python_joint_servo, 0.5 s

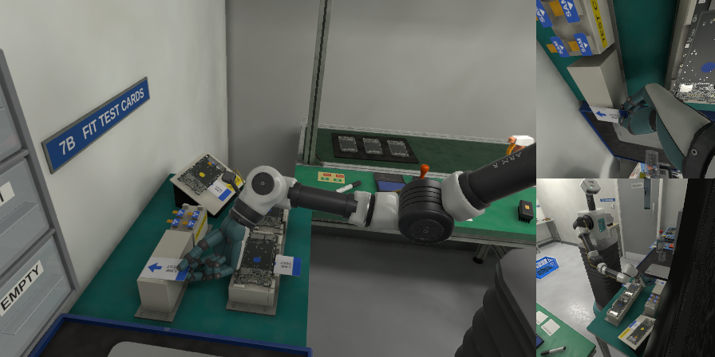R joints 31 17 60 -127 66 -61, 643 -169 90, 70 70 -14, -10 -10 -99, 0, tips 15 41 124, 24 52 125, 5 52 125, -10 41 60, -21 40 54. Torso joints 418. Base. Camera 441 310 594, 9 -85 -51, -99 -13 4
arm.servo_j([0.545, 0.296, 1.042, -2.219, 1.157, -1.069])
arm.gripper.move(0.000)
arm.move_thumb(0.015, 0.041, 0.124)
arm.move_index(0.024, 0.052, 0.125)
arm.move_middle(0.005, 0.052, 0.125)
arm.move_ring(-0.010, 0.041, 0.060)
arm.move_little(-0.021, 0.040, 0.054)
torso.move(0.418)
base.move(0.000, 0.000, 0.000)

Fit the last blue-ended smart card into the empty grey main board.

arm.servo_j([0.482, 0.358, 1.179, -2.177, 1.210, -1.007])
arm.move_thumb(0.017, 0.056, 0.118)
arm.move_index(0.022, 0.044, 0.122)
arm.move_middle(0.005, 0.044, 0.121)
arm.move_ring(-0.010, 0.042, 0.057)
arm.move_little(-0.021, 0.041, 0.052)
